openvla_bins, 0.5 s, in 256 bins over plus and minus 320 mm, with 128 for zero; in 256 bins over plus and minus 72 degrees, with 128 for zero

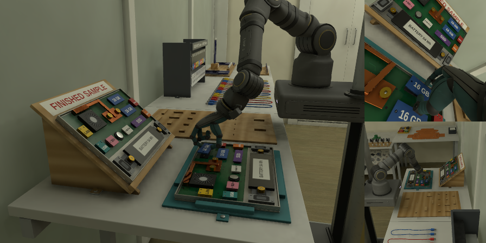R 67 77 869, -1 97 24, -91 -11 39, 16, tips 15 19 92, 14 57 92, 6 38 54. Base. Camera 1124, -1 -95 -30

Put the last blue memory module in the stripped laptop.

128 128 128 128 128 128 1 128 128 127 128 128 128 128 128 127 128 128 128
